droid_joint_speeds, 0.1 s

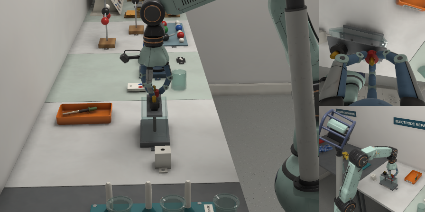R joints -32 8 95 -6 68 104, 389 229 135, 0 1 -100, 34 -94 -1, 25, tips 0 -20 145, 18 10 145, -17 11 145. Torso joints 150. Base. Camera -434 1325 706, 54 -73 -41, -81 -59 -1

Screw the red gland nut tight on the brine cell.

[0.00, 0.00, 0.01, 0.00, -0.01, 2.13, 0.93, 0.000, 0.000, 0.000, 0.000, 0.000, 0.000, 0.000, 0.000, 0.000, 0.000, 0.000, 0.000, 0.00]
